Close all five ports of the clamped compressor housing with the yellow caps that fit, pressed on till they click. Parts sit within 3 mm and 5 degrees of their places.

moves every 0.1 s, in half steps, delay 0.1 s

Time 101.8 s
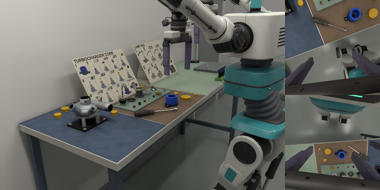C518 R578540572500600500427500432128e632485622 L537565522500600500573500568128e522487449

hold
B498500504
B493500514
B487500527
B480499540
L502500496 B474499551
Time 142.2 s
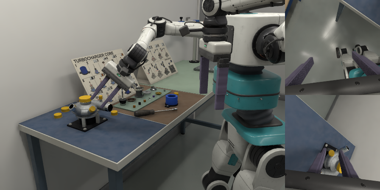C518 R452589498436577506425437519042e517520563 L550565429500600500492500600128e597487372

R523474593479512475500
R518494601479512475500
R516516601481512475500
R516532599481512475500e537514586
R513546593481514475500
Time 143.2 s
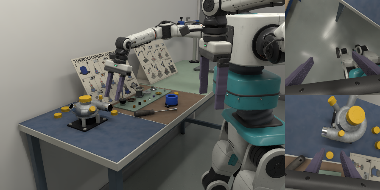C518 R461607545478596480416492554051e533530606 L550565429500600500492500600128e598487372

R503570518489508489500
R502550504496502496500
R500524500
hold
R500500500
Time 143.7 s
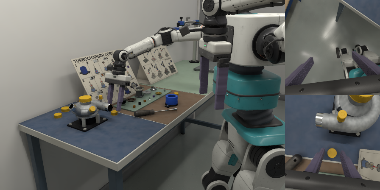C518 R461618548483595476418500557051e533536605 L550565429500600500492500600128e597487372

hold
R500500500
R500508500
R500518500
R500526500
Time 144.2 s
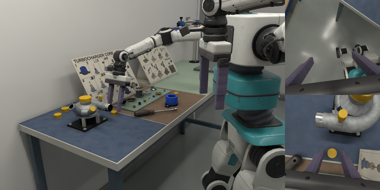C518 R461619548483595476418500557051e533536605 L550565429500600500492500600128e597487372

R500526500
R502516500
R500504500
hold
R500500500502500500460
R500500498502500500460
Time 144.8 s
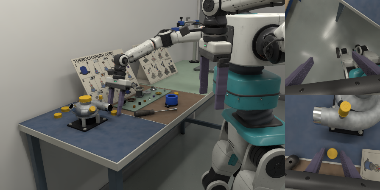C518 R461624548483595476418500557051e532538605 L550565429500600500492500600128e597487372

R500500498500500500460
hold
R500500502500500500460
R500500500500500500490
R500498500500500500490
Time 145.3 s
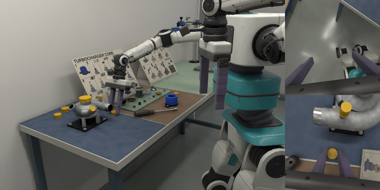C518 R461624548483596476418499557032e532538604 L550565429500600500492500600128e597487372

R500498500500500500490
hold
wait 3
R500484500
R500466500
R500440500
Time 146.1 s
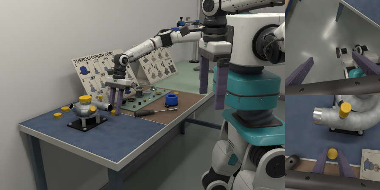C518 R461622548483596476418499557032e532538605 L550565429500600500492500600128e597487372

R500422500
R500408500e502456508
R500404500
R500402500
R500404500
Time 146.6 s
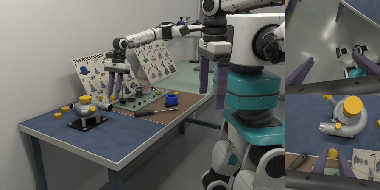C518 R461598548482596476418499557032e534526607 L550565429500600500492500600128e597487372

R500408500
R500416500
R500434500
R500456500
R500478498
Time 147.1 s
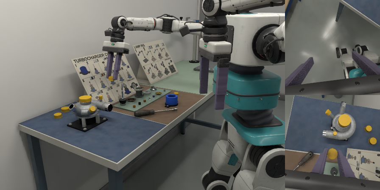C518 R461576548483596476418499557032e534519607 L550565429500600500492500600128e597487372

hold
hold
hold
B501500503
B506500512
B513500526
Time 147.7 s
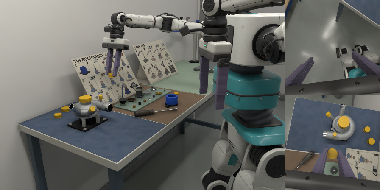C518 R461574547483596476418499557032e533519606 L550565429500600500492500600128e598487372

B519501539
R496502496 L498502498 B525501551
B529502560
L502500498 B533502567
R500500498500500500500 B535502572
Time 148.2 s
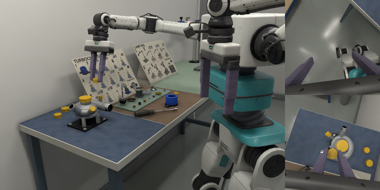C518 R444574521487596474410499543032e506519590 L551565419500600500476500597128e607487370

R500500498 B536502574
B536503573
B534503570
B531502565
B527501557
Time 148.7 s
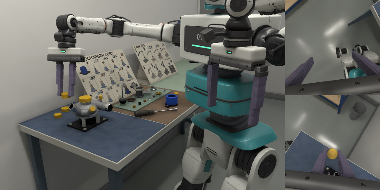C518 R426575469495596472401500516032e466519553 L556565400500600500450500587128e624487369

B523501547
B517501535
R500498502 L500500500 B511500522
R500498504
R500498506 L498498502
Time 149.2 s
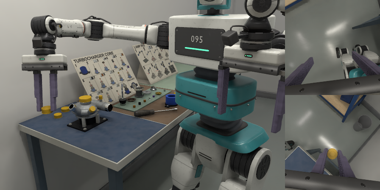C518 R422575438500596471400500500032e448519528 L562565391500600500437500578128e634487371

R500500504
hold
hold
hold
hold
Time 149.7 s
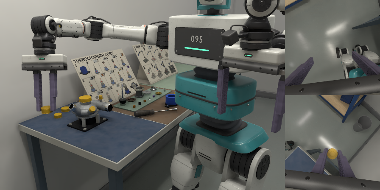C518 R422574439499596471400499500032e448519528 L562565391500600500437500578128e633487371

R499504514504502498500
R496508530510504495500
R495512552518508491500
R494516568523510489500
R493520581527512488500
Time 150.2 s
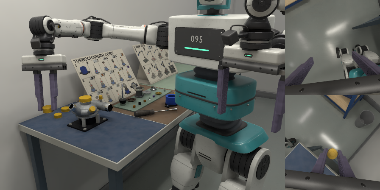C518 R421576445502597478400503504032e448519529 L562565391500600500437500578128e633487371

R491522587529512486500
R493520587529512486500
R493522587529514486500
R493522587531514486500
R495522586531512486500
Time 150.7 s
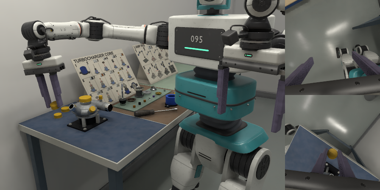C518 R418582470515599505403513519032e448520530 L562565391500600500437500578128e633487371

R499522584529512486500
R501524584529512488500
R503526580527512488500
R508528570525510489500
R509526550520508491500e500498494
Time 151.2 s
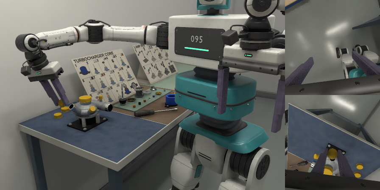C518 R418589493529592528408518535032e448523531 L562565391500600500437500578128e633487371

R510520531516506493500e502492492
R507508514e500494494
hold
R500500500
hold
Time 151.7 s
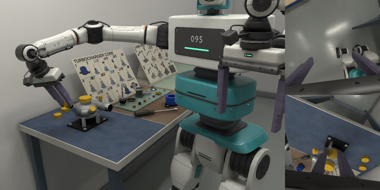C518 R420592499533587536410518540032e448522529 L562565391500600500437500578128e633487371

R500502502
R504508506
R507514512
R507514512
R507514510
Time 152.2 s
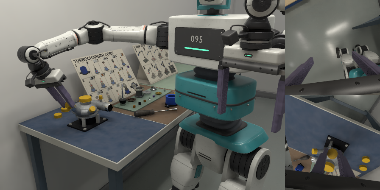C518 R421594501533587535410518539032e448522531 L562565391500600500437500578128e633487371

R509514512
R509514512
R509516512
R509516512
hold
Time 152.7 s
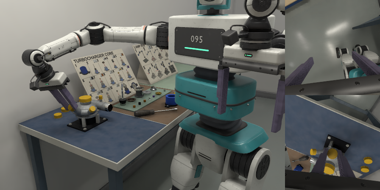C518 R423598503533588535410518539032e448523535 L562565391500600500437500578128e633487371

hold
R500504502
R496496496
R496494496
hold
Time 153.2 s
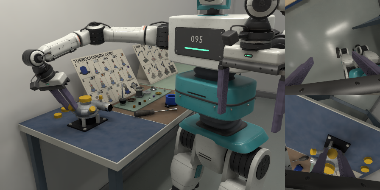C518 R423598503533587535410518539032e448524535 L562565391500600500437500578128e633487371

hold
R496494496500502500519
hold
hold
hold
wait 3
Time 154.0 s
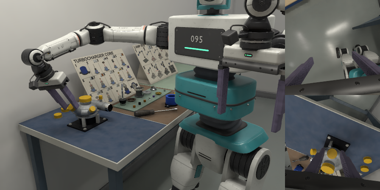C518 R422597503533588535410518540051e448523535 L562565391500600500437500578128e633487371

hold
R493486490
R483472481502498500500
R469458484504496500500
R458452498508494502511e499470450
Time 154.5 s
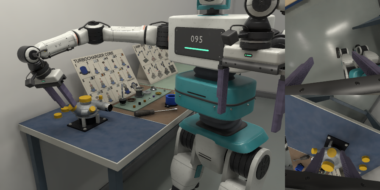C518 R420593500533587536410518539051e448522531 L562565391500600500437500578128e633487371

R454464539512490503500
R456482579514488503500
R464500602514488503500
R468508604516486503500
R470514602516486503500
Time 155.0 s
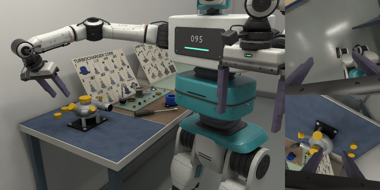C518 R408587520526582551406511531062e448519531 L562565391500600500437500578128e633487371

R472518600516486503500
R474522600516486503500
R473528598516486503500
R475534596514488503500
R475540594514488503500
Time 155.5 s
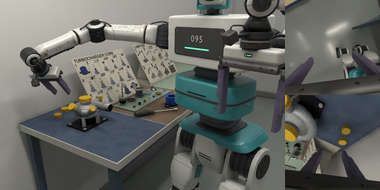C518 R401593544518575564402505521062e449521539 L562565391500600500437500578128e633487371

R475548588514486503500
R478558579516486503500
R483566561514488503500
R486572543512488503500e500544494
R491562523508492504500e502544494
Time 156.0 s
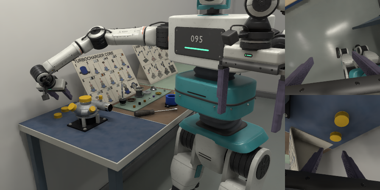C518 R395609565509566575401501510062e450529543 L562565391500600500437500578128e633487371

R498544506e500534492
R500522500
R500508498
hold
hold
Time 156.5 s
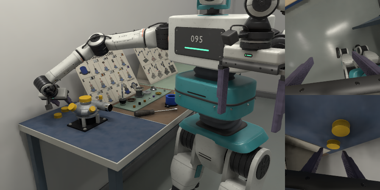C518 R395617567506564577400500508062e450536541 L562565391500600500437500578128e633487371

R500508500
R500518500
R500524500
R500524500
R500516500
hold
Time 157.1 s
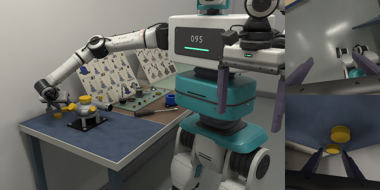C518 R395621567506564577400500508062e450539539 L562565391500600500437500578128e633487371

hold
R500500500498500500460
R500500500498500500460
R500500500500500500460
hold
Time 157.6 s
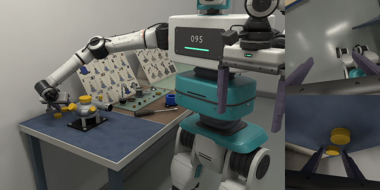C518 R395622567506565576400500508062e450539539 L562565391500600500437500578128e633487371

R500500500500500500460
R500500500500500500490
R500500500500500500490
R500500500500500500490
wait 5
R500480500
R500458498
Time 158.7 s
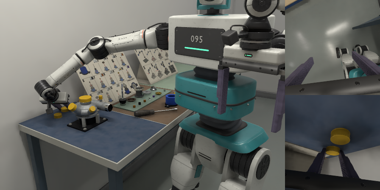C518 R395622567506565576400500508043e450539539 L562565391500600500437500578128e633487371

R497438490498506508500
R495426478497514516500
R494422460497518522500
R497426446497520526500
R502432436496520528500
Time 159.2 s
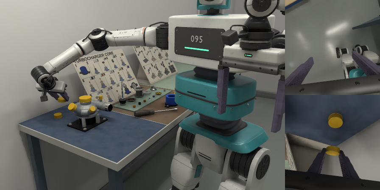C518 R394604560504567574403486518043e451528545 L562565391500600500437500578128e633487371

R510438431496522528500
R518442429496522528500
R526448426496522528500
R534454426496522528500
R540458426494522528500e500474492
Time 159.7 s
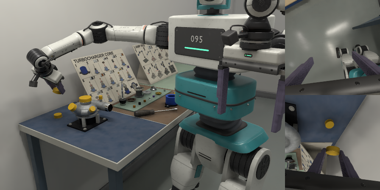C518 R397589543499571570414464536043e451523545 L562565391500600500437500578128e633487371

R546464427494522528500e499468488
R552470429496522528500e501462484
R558476433496522528500e499468480
R564480434494522528500e499476482
R569486438493522526500e499478480
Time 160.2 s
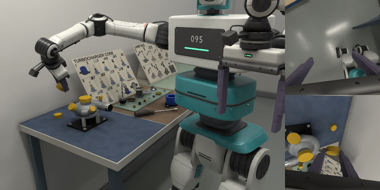C518 R411579523492573567436444553043e451514542 L562565391500600500437500578128e633487371

R573492440495522526500e499478474
R575500444496522528500e498478470
R579506449494522528500e500474466
R582512457493522526500e502470462
R584518463493522526500e500480458
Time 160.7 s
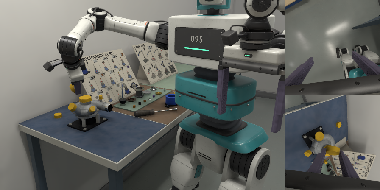C518 R431577508484574566465434566043e451508535 L562565391500600500437500578128e633487371

R586526469494524528500e501478452
R587532477494524528500e501482448
R583540487493522526500e499498450
R580548497493522526500
R575554512493522526500
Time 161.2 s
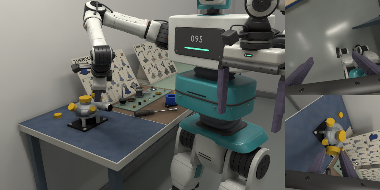C518 R453584500477572565498433574043e451503522 L562565391500600500437500578128e633487371

R567558522494522528500
R556564537494522528500
R541566550494522528500
R515560559493522526500e490546507
R496550562495520524500e489542527
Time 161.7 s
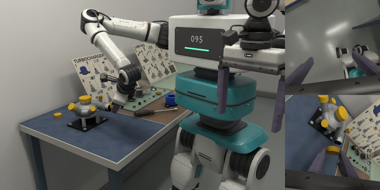C518 R470602510470568567533442574043e449514512 L562565391500600500437500578128e633487371

R483532553495516520500
R478514535497510516500
R485504517498506508500
hold
R498500500
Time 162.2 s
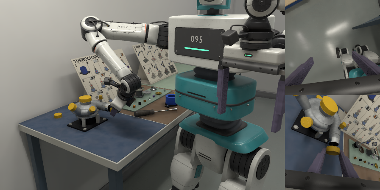C518 R466608520468566568549450571043e448518518 L562565391500600500437500578128e633487371

hold
R498500500
R492500504
R485498511
R483498513
R484500509
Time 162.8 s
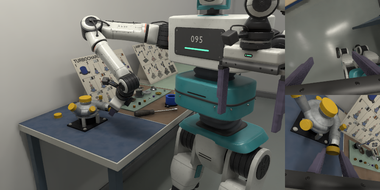C518 R465608521468566568549450571043e448517521 L562565391500600500437500578128e633487371

R484500509
R485500511e500506528
R485502511e500512530
R487504513e500510530
R489502511e501508518
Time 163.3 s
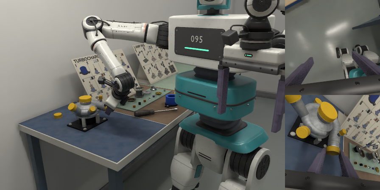C518 R461608524469566568549450571043e448518528 L562565391500600500437500578128e633487371

R490502507
R496500502
R502498496
R504498496
hold
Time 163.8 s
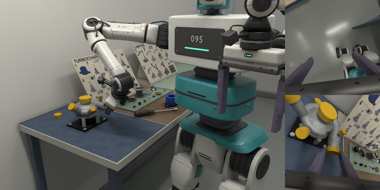C518 R460608524469566568549450571043e448519528 L561565391500600500437500578128e633487371

hold
R504498496500498500519
hold
hold
R504498496
hold
